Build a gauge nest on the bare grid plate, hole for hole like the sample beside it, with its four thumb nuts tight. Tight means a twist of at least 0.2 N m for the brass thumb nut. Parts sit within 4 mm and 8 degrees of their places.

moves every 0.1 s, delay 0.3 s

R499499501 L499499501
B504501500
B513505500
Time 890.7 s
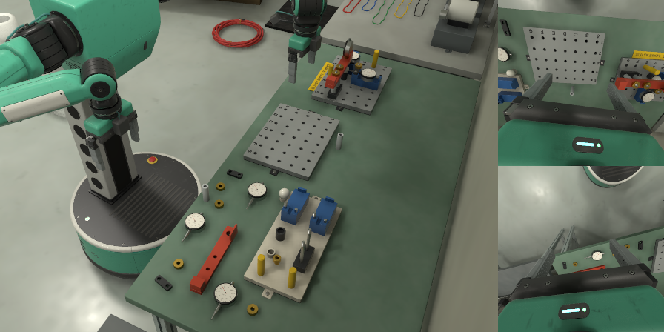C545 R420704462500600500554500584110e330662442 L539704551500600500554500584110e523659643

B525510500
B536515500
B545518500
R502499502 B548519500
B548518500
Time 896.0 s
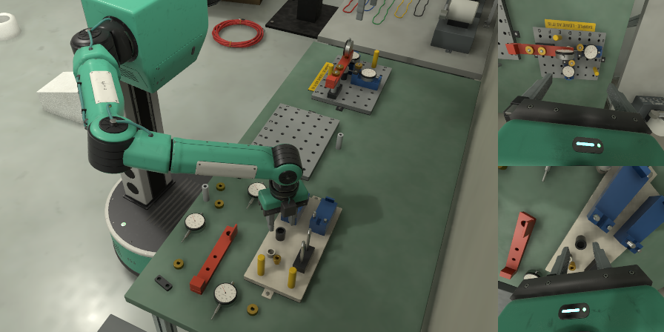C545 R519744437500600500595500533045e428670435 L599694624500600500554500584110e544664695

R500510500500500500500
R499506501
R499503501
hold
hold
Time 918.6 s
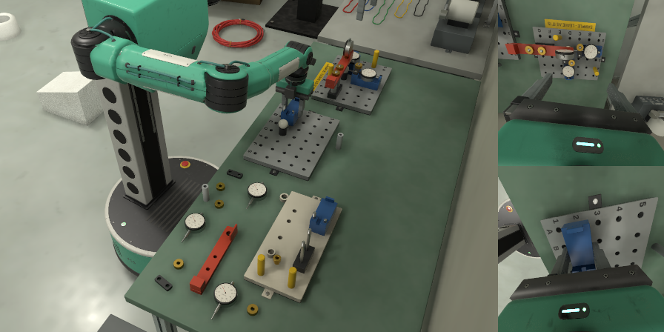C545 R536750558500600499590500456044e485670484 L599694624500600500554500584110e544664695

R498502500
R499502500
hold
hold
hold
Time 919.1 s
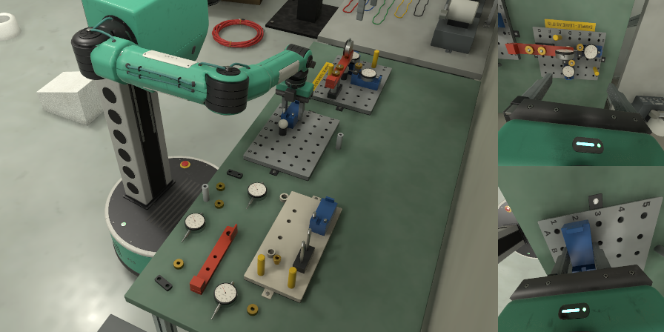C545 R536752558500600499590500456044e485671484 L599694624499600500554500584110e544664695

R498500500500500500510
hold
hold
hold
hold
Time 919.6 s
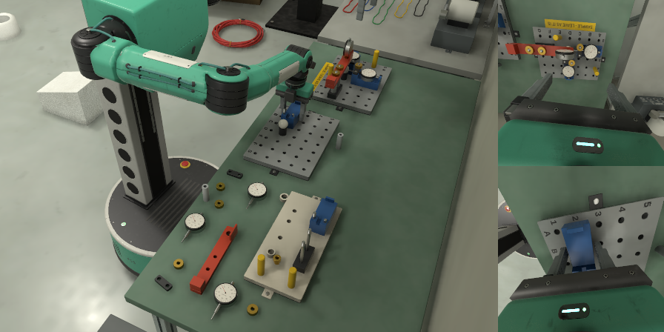C545 R536753558500600499590500456054e485672484 L599694624500600500554500584110e544664695

hold
R499491499
R499482499
R499471499
R499462496500500500506
R501462485
R503467471
R504478458
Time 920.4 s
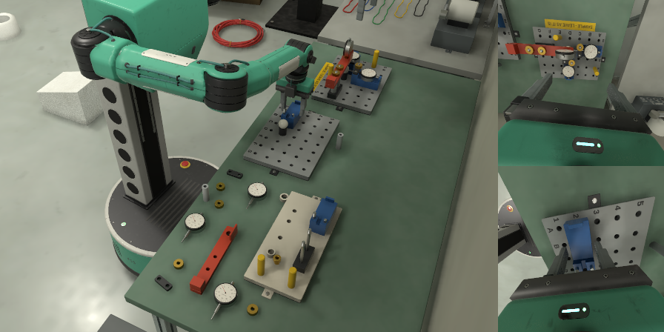C545 R536746557500600499590500456054e484668483 L599694624499600500554500584110e544664695

R505488451
R505495448
R506499448
R506501448e482501478
R506502448
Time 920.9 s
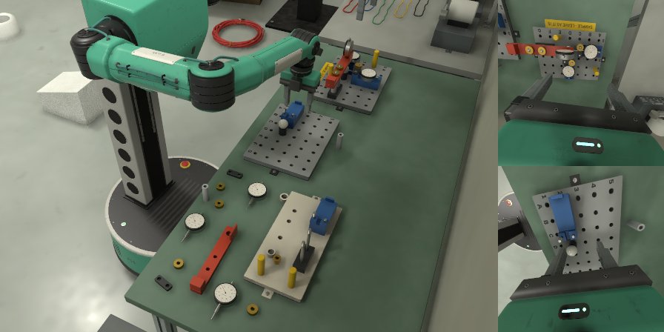C545 R538731540499600499590500456060e477661472 L599694624500600500554500584110e544664695

R505501448
R505502447
R505502448
R506502448
R506501448501500499500
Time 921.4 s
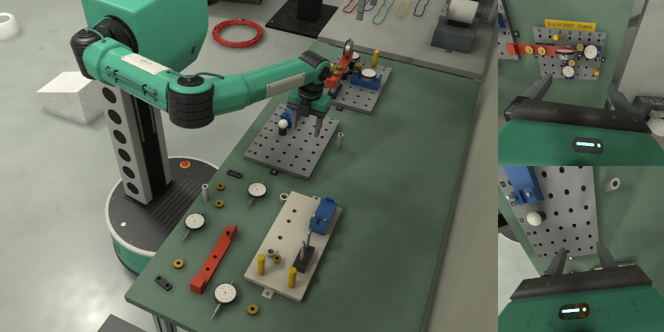C545 R541732511499600499590500456060e466662459 L599694624500600500554500584110e544664695

R505501448
R505501448
R506502449
R506502449
R505502453
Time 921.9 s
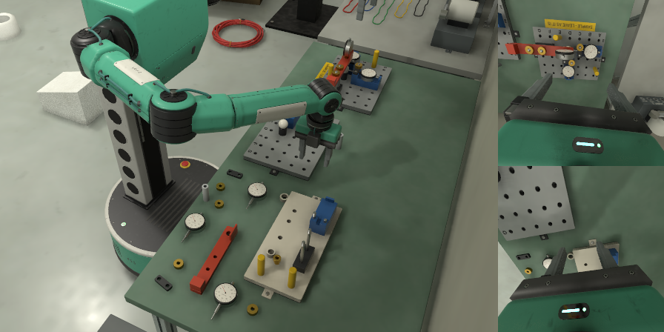C545 R545733482500600500590500456060e457665451 L599694624500600500554500584110e544664695

R503504460
R502506469
R501508480
R500508491
R499505497
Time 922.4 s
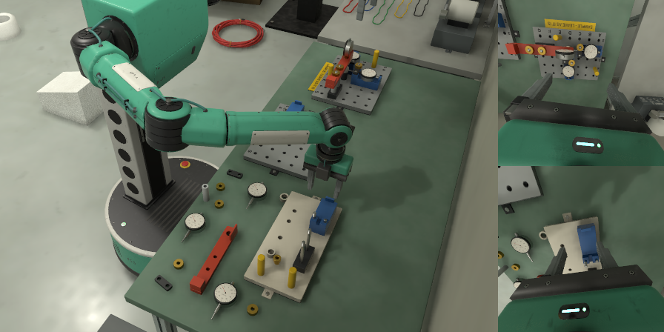C545 R548735456499600500590501456060e455668449 L599694624500600500554500584110e543664695

R499501499
hold
hold
R498505500
R498513501e504504503
R499520500500499500500
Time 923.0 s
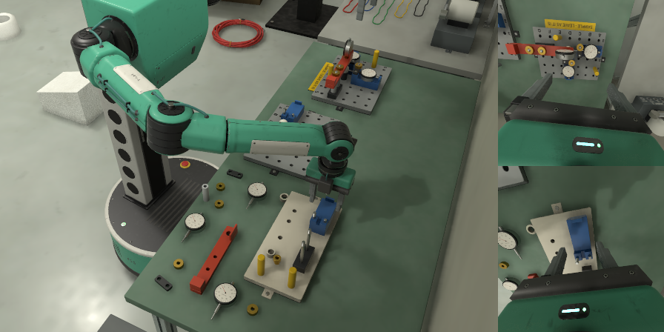C545 R548739450500600500590500456060e456671450 L599694624500600500554500584110e543664695

R499524500
R498524500
R499519500
R499513500
R499508500
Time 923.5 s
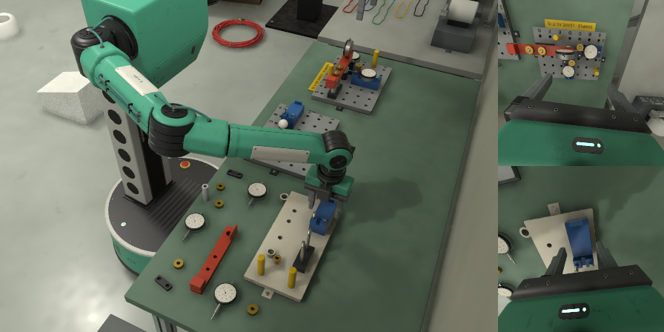C545 R548747450499600500590501457060e456674450 L599694624500600500554500584110e543664695

R498503500
hold
hold
R499499500500500500473
hold
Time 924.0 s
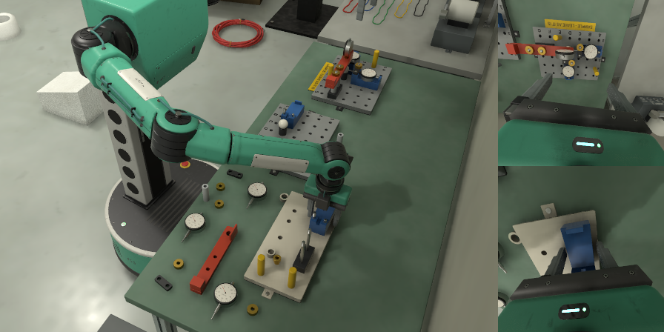C545 R548754451499600500590500457060e457677451 L599694624500600500554500584110e543664695

hold
hold
hold
hold
R498493500
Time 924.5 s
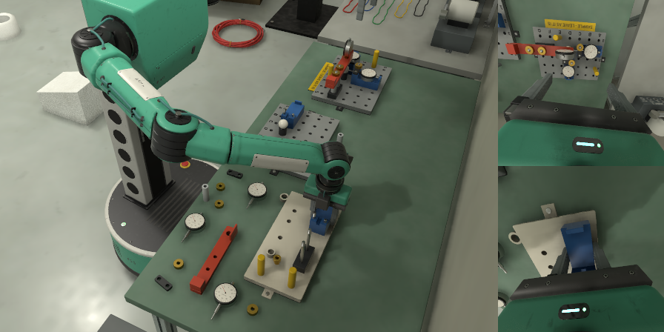C545 R548754451499600500590500457044e457677451 L599694624500600500554500584110e543664695

R498487500
R499482502500502499500
R499479507500504499500
R498482515500508500500
R497488522500512500500
R497494527500515500500
R497497529500517500500
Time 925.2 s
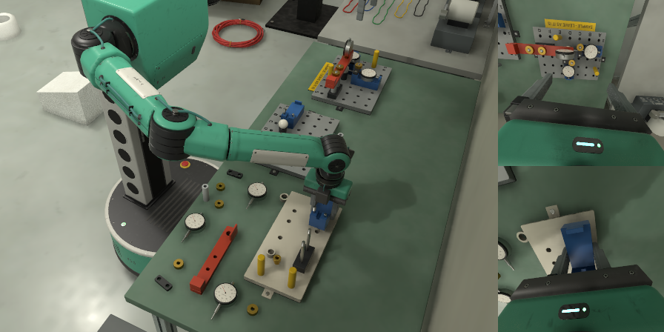C545 R548748452500600500589500455044e456674450 L599694624499600500554500584110e543664695

R497498531500518500500
R497497531500518500500
R496497531500517500500
R496498531500517500500
R497498531501517500500
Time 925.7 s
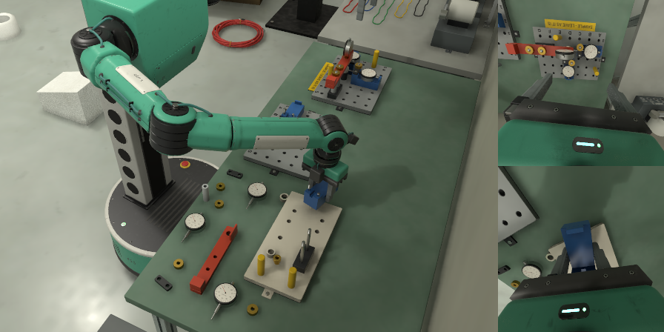C545 R548745467500600499572500431044e457671451 L599694624499600500554500584110e543664695

R497498531501517500500
R497497530500518500500
R497497531500518500500e511496510
R497497531500517500500e510495510
R496498530500517500500e510497510
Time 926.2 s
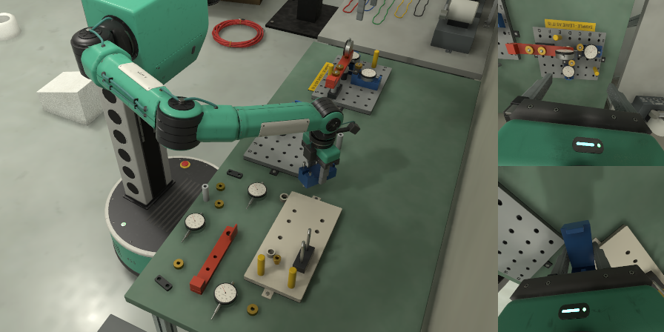C545 R547745484500600500546500411044e460670454 L599694624499600500554500584110e543664695

R496499531500517500500
R497498531500517500500
R497497531500517500500
R497497530500518500500
R497497531500518500500
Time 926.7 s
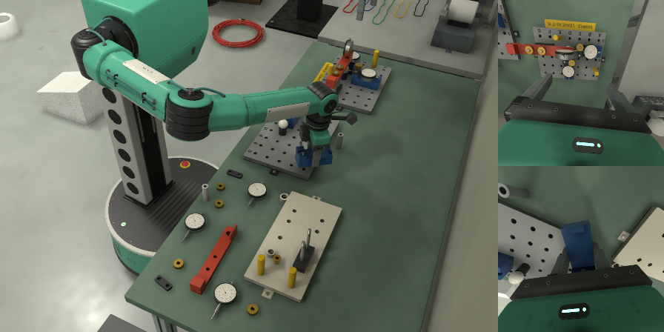C545 R546745501500600499513500401044e466668458 L599694624499600500554500584110e544664695

R497498530500517500500
R497498530500516500500
R497498528500516499500
R497500524500514499500
R497503518501510500500
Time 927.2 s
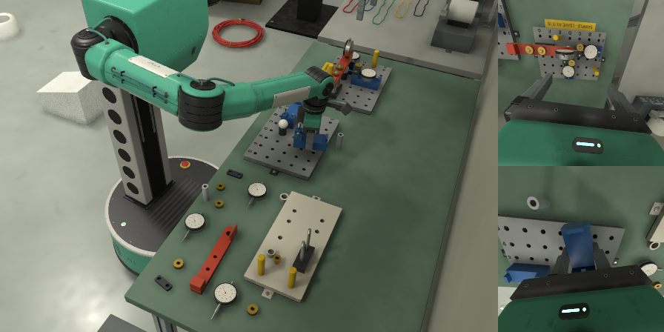C545 R545745518499600499480499402044e472667465 L599694624500600500554500584110e544664695

R497506511501506500500
R498507506500504500500
R498504502
hold
hold
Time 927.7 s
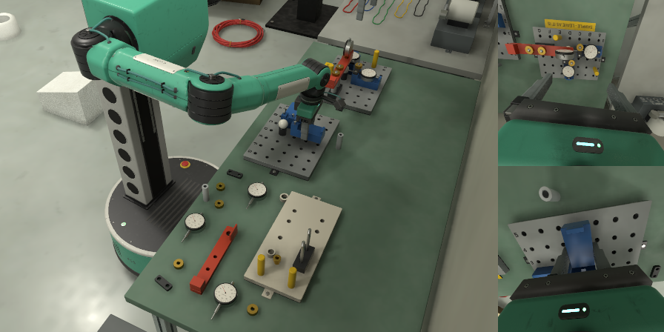C545 R545747530500600500458500409044e476668471 L599694624499600500554500584110e544664695

hold
R499498500
R499499500
R499501500
R499502499
R499502499
R499502500
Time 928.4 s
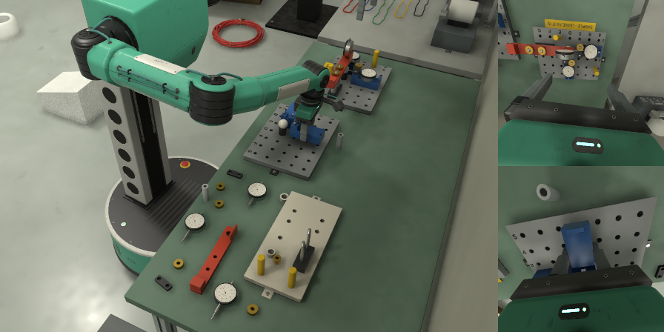C545 R545749531500600500457499410044e477669471 L599694624500600500554500584110e544664695

R498503500
R498503500
R499504500
R499502500
R498501500
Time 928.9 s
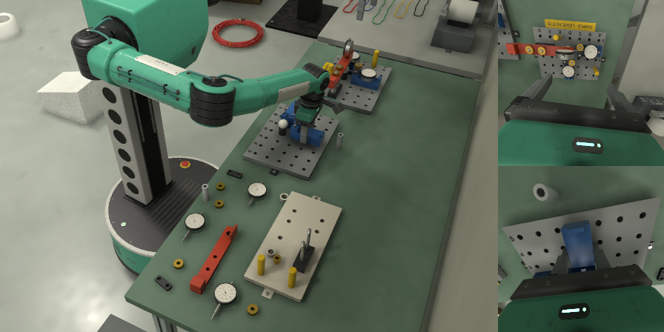C545 R545751530500600500457499410044e477670472 L599694624500600500554500584110e544664695

R498501500
hold
hold
R499500500500500501510
hold
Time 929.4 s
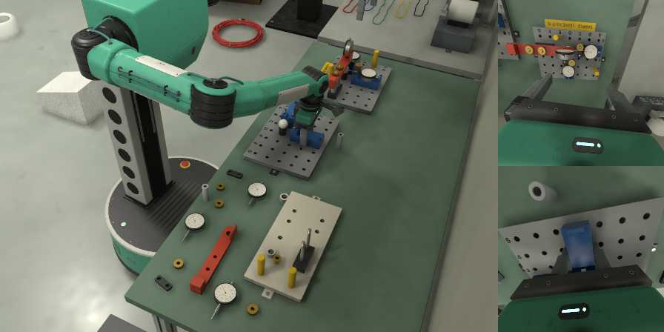C545 R545754530500600499457500410044e477671472 L599694624500600500554500584110e544664695

R499500500500500500500
hold
R498499499
hold
hold
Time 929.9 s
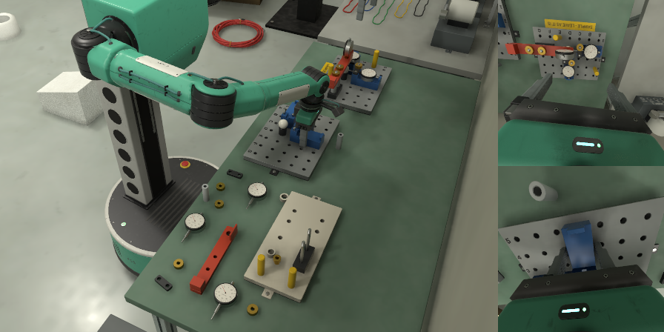C545 R545754531500600500457500410054e478672472 L599694624499600500554500584110e544664695

hold
R499491500
R499481500
R498469499
R497462498500498500522
R493464493500495500500
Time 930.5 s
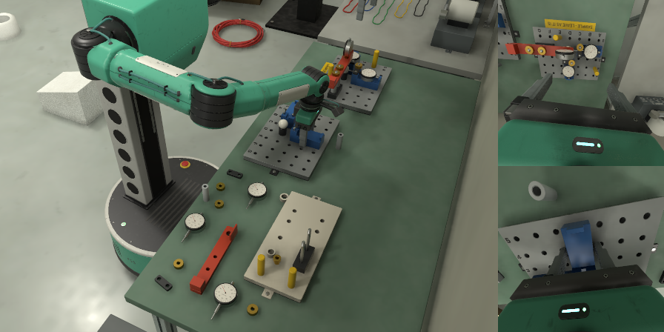C545 R545753530500600500457500410054e477671472 L599694624499600500554500584110e544664695

R489471487500491500500
R485482481500486500500
R482492476500483500500e483494481
R480499474500482500500
R479503475500482500500
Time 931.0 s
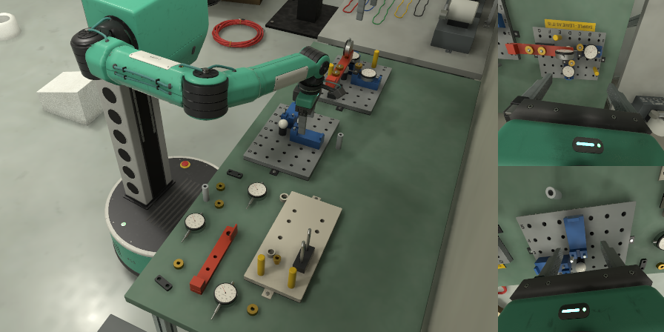C545 R543735527500600499464500407076e473662467 L599694624499600500554500584110e544664695

R479506475500482500500
R480506474500482501500
R480506474500482501500
R480506475500482500500
R480506475500482500500
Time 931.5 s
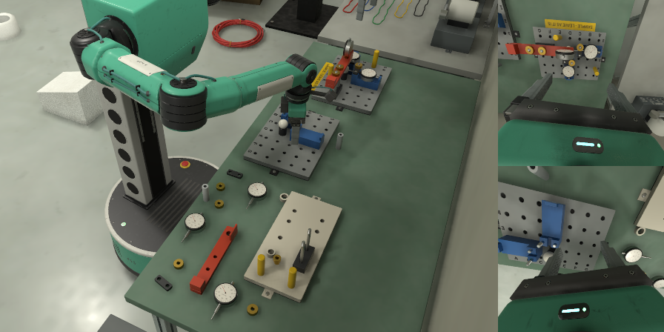C545 R532735514500600499497499400076e462661456 L599694624500600500554500584110e544664695

R480506475500482500500
R480506474500482500500
R480506474500482500500e475502485
R479506474500482500500e476501487
R479506475500482500500
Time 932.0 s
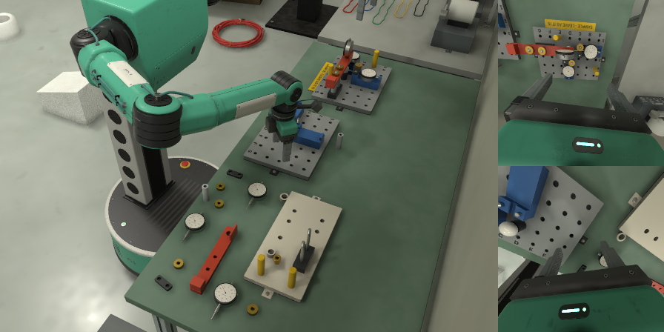C545 R522739500500600499532500405076e449664446 L599694624499600500554500584110e544664695

R481506475500482500500
R482506476500483500500
R484508480500486500500
R486509484500489500500
R491510490500492500500
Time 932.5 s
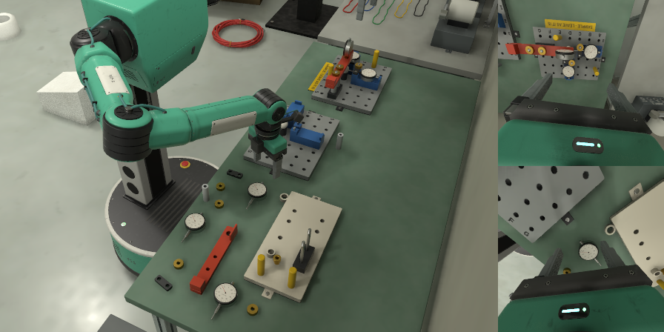C545 R511743486500600500563500422076e434665438 L599694624500600500554500584110e544664695

R495509495500496500500
R497506498
hold
R499499500
hold
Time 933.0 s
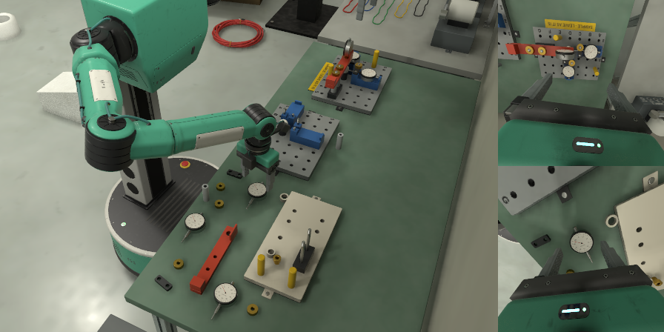C545 R505748479500600500576500435076e426668435 L599694624500600500554500584110e544664695

R499500500
R499506500
R499513500
R499518500
R499519500e506505502
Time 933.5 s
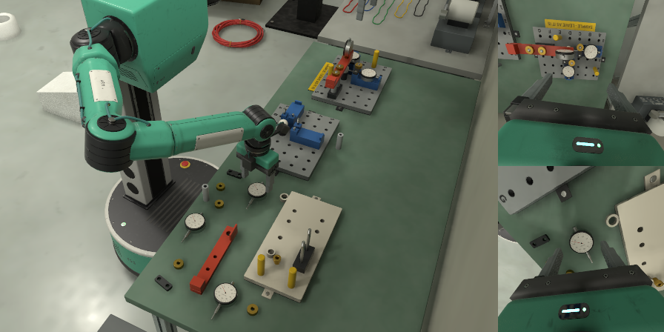C545 R505749479500600500576500435076e426668435 L599694624500600500554500584110e544664695

R499514499e505504502 Le502502498
R499508499
hold
hold
hold
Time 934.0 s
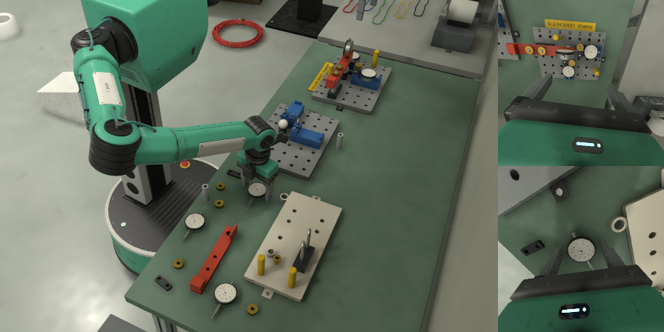C545 R505757479500600500576500435076e428672435 L599694624500600500554500584110e544665695

R499499500500500500469
hold
hold
hold
hold
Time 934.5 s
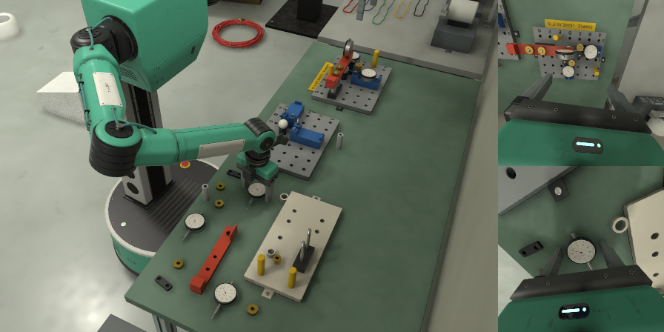C545 R505758479500600500576500435063e428672435 L599694624500600500554500584110e544665695

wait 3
R500492502
R501484505
R504478515
R509476527
R513477538
R515479544
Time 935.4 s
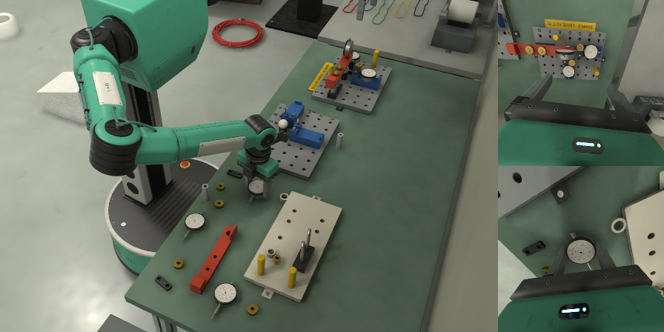C545 R505755480500600500576500435055e429671436 L599694624500600500554500584110e544665695

R516480545e537489520
R516480545
R516480545
R516480546
R515481545
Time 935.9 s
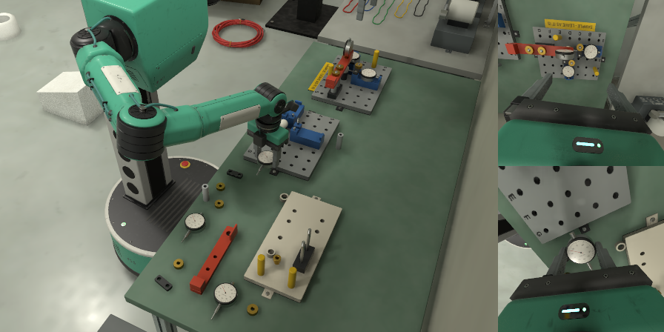C545 R513744500500600499576500435055e444666443 L599694624500600500554500584110e544665695

R516481546
R516482545
R516484546e531491534
R516489547
R516495547
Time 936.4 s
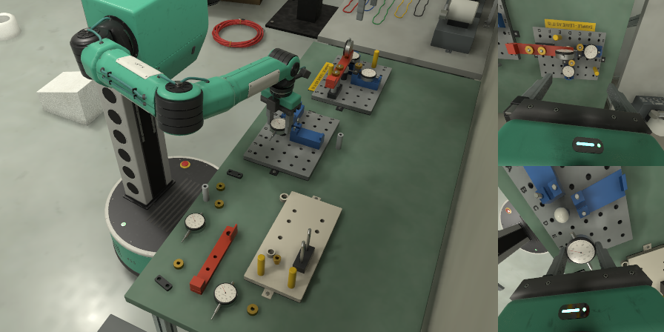C545 R523734525500600500576500435055e463661457 L599694624500600500554500584110e544665695

R515505544
R513516538
R508523525
R504525513
R500520505
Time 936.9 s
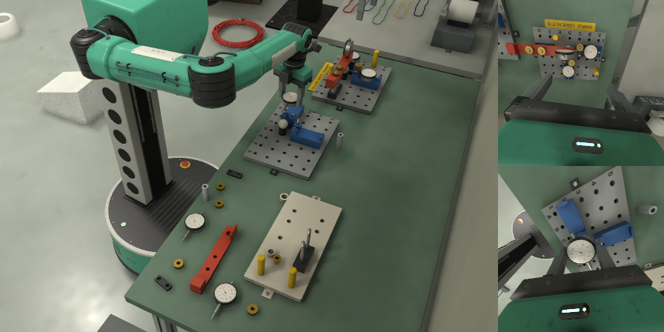C545 R533730551500600500576500435055e479659476 L599694624500600500554500584110e544665695

R499513501
R499506500
hold
hold
hold
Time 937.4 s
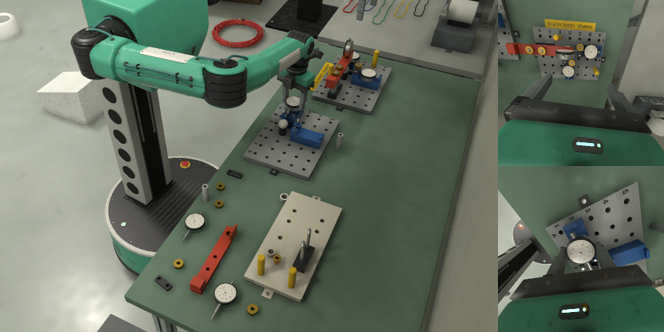C545 R536742559500600500576500435055e484666484 L599694624500600500554500584110e544665695

hold
R498500499500501500500
R498502500
R499504500
R499504500
R499504500
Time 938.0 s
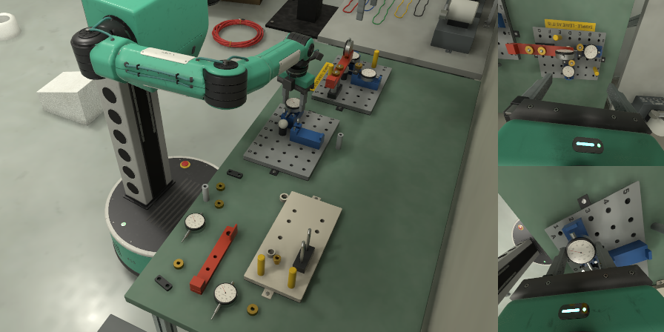C545 R536743559500600500576500435055e485667484 L599694624500600500554500584110e544665695

R498504499
R498503499
R498503500
hold
hold
